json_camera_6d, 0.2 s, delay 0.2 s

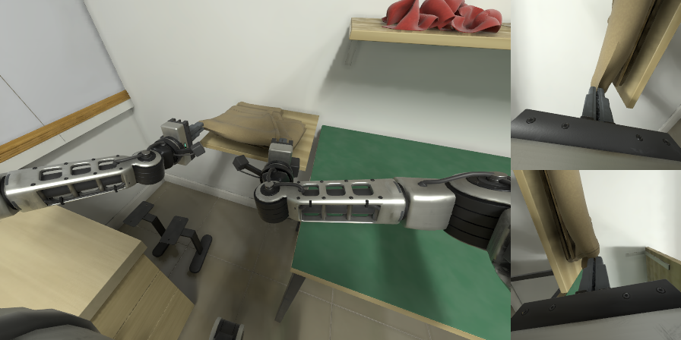R 73 -69 506, 20 -61 77, 3 -78 -63, 2. L -169 -129 568, 31 -59 75, -3 78 63, 2. Base. Head 14 44. Camera 1214, 0 -72 -69
{"right": {"position": [0.073, -0.069, 0.506], "rotation": [-0.980, -0.145, 0.135, 0.029, -0.778, -0.628], "gripper": 0.002}, "left": {"position": [-0.169, -0.129, 0.568], "rotation": [0.950, 0.214, -0.226, -0.027, 0.778, 0.627], "gripper": 0.002}, "base": [0.000, 0.000, 0.000], "head": [0.244, 0.767]}

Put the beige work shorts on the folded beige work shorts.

{"right": {"position": [0.068, -0.041, 0.516], "rotation": [-0.980, -0.146, 0.132, 0.028, -0.768, -0.640], "gripper": 0.000}, "left": {"position": [-0.174, -0.101, 0.579], "rotation": [0.951, 0.215, -0.222, -0.023, 0.766, 0.643], "gripper": 0.001}, "base": [0.000, 0.000, 0.000], "head": [0.242, 0.767]}
